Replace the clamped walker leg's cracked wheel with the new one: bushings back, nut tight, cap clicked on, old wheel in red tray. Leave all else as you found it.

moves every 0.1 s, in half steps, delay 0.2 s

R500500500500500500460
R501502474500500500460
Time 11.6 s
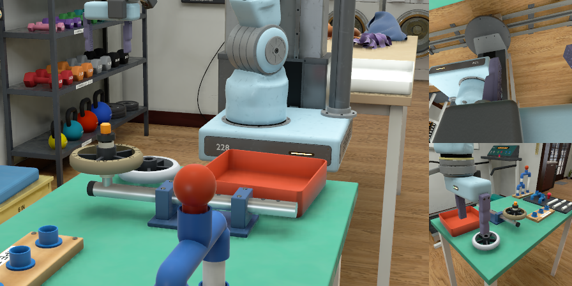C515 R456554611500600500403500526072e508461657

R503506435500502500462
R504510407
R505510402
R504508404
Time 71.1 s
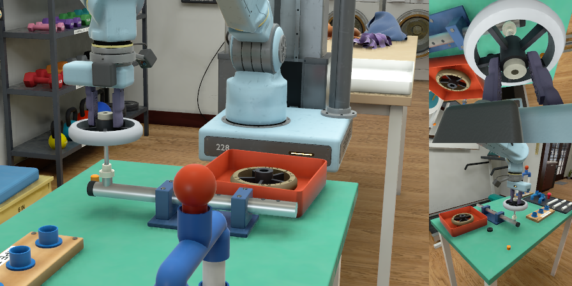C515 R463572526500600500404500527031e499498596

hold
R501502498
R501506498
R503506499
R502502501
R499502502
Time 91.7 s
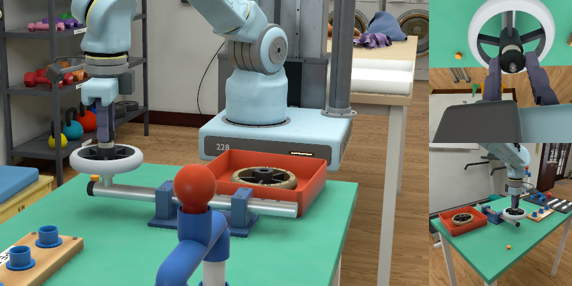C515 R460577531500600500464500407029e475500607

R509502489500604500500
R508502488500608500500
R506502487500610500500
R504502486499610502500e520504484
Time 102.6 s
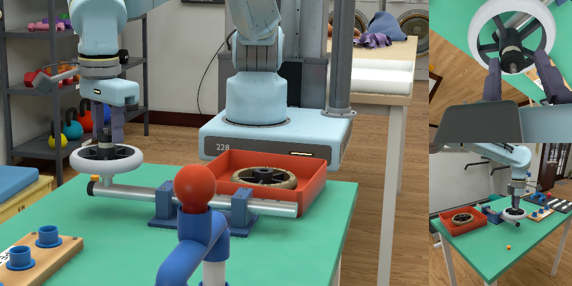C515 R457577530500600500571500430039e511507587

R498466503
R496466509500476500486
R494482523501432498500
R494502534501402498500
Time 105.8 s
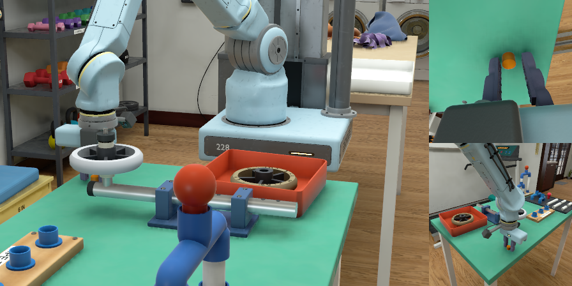C515 R449607564500600500403500526020e473496613

hold
R500500500500500500481
R500500500
hold
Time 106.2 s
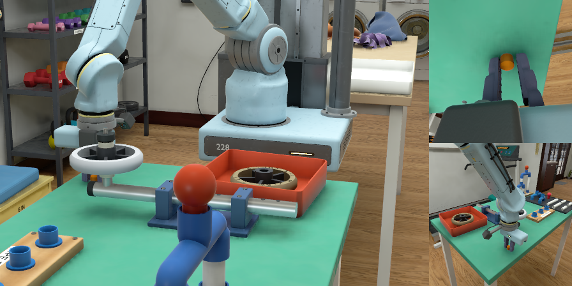C515 R449607564500600500403500526016e473496613

hold
hold
hold
R500484500
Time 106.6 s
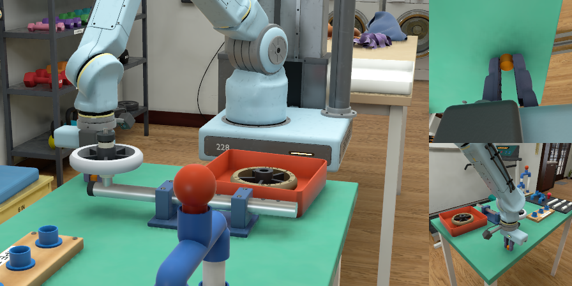C515 R449607564500600500403500526015e473496613

R498466499
R500446493
R506434484
R511426469
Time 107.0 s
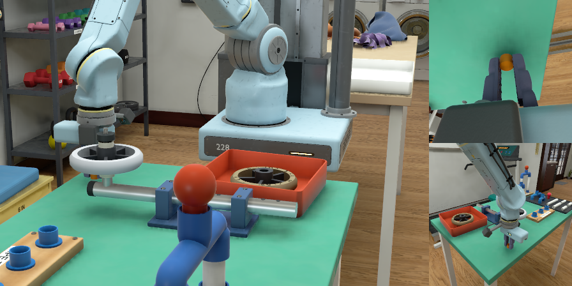C515 R449602564500600500403500526015e475493616

R515422452
R517428442
R521432437
R521440432
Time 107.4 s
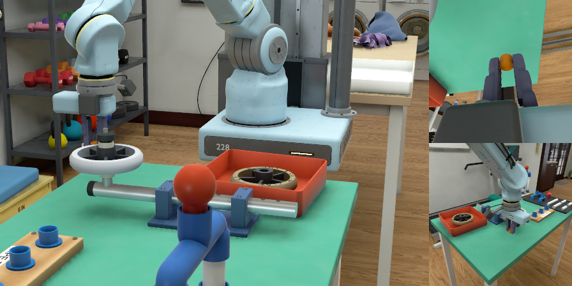C515 R451586556500600500403500526015e481488616

R523444426
R523450422500502500500
R525458423
R523474433
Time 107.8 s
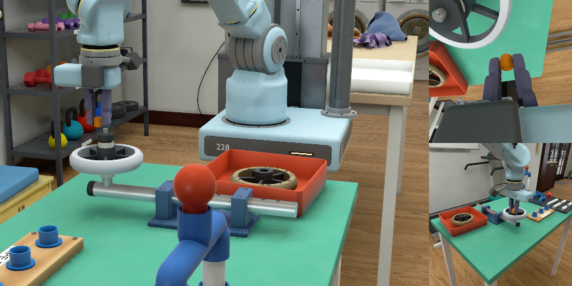C515 R456573541500600500403500526015e485491609

R514490450
R507506471
R503516492
R499516502
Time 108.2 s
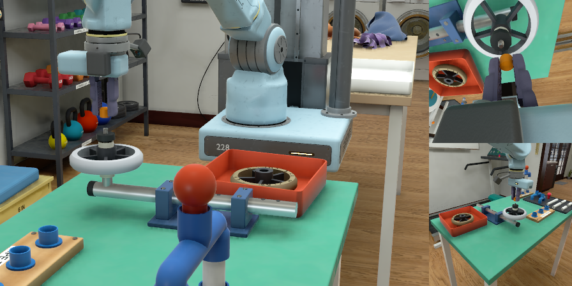C515 R461568527500600500404500527015e487498602

R499512502
hold
hold
hold
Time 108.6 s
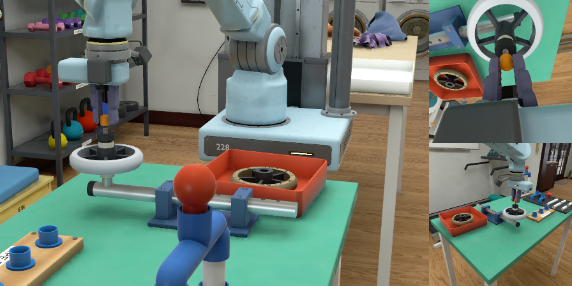C515 R461571527500600500404500527015e487498601

R499502497
R499504497
R501506498
R502506501
R501504503
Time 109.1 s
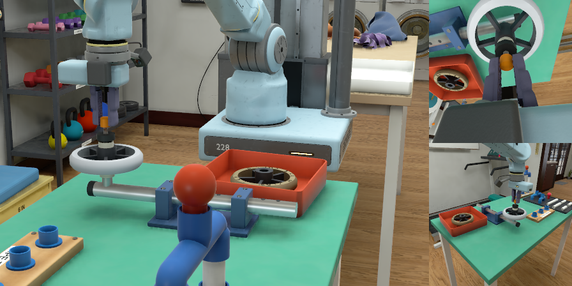C515 R461572527500600500404500527015e487499601

R499502502
R497504501
R498510499
R500512500
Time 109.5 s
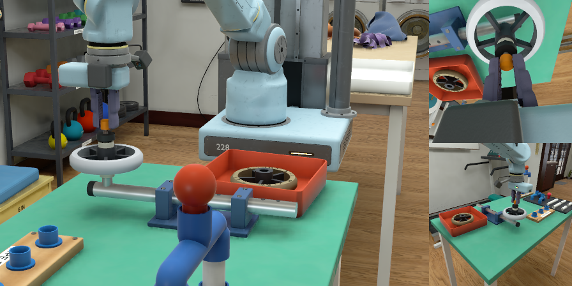C515 R461572527500600500404500527015e487499601

R500512500
R500514500
R500518500
R500524500
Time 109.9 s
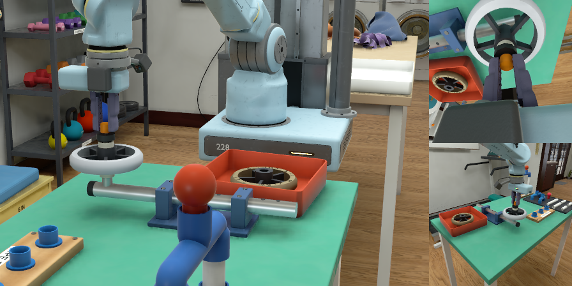C515 R461574527500600499404500527015e487499601

R500528500
R500530500
R500530500
hold
hold
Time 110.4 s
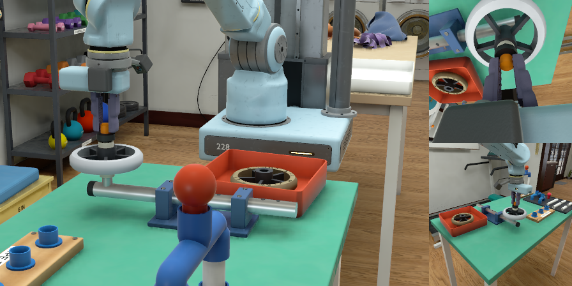C515 R461574527499600499404500527015e487499601

R500516500
R500504500503498499510
R500500500
R500500500500500500500
hold
R500498500
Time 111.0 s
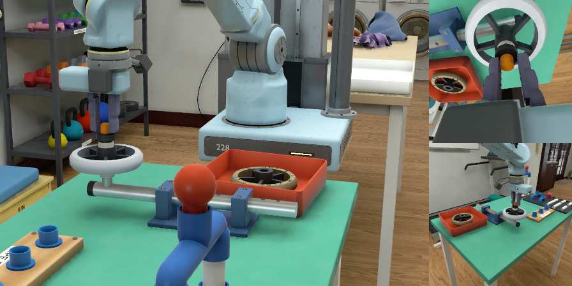C515 R461574527500600500403499526025e487499601

R503494499
R504490498
R504478498
R503462499500500500540
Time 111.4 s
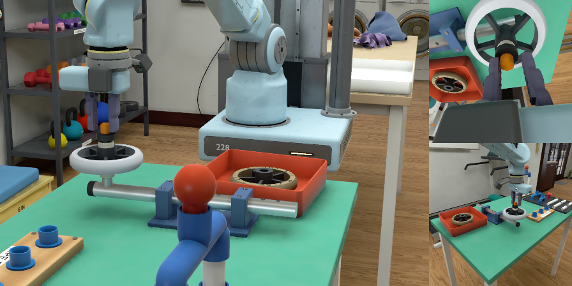C515 R461573527500600500404500526025e487499601

R502440501500500500540
R500428500500500500540
R498430499500500500536
R500444500
